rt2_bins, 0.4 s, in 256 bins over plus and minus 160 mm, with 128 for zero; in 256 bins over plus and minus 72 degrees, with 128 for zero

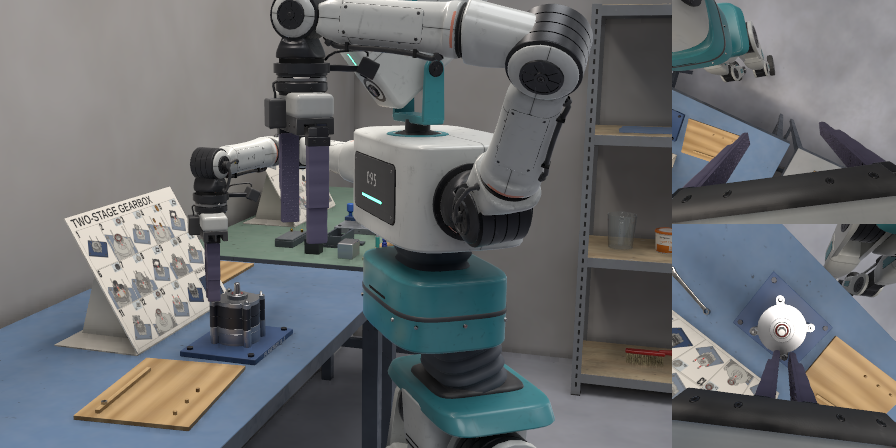R 365 -335 965, 0 0 -100, 3 100 0, 16. L 337 284 1225, 0 0 -100, 0 100 0, 128. Base. Camera 610 1371 1450, -27 -94 -20, -96 28 0

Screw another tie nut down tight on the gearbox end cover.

0 128 128 128 128 128 128 255 128 128 128 128 128 128 0 128 128 128
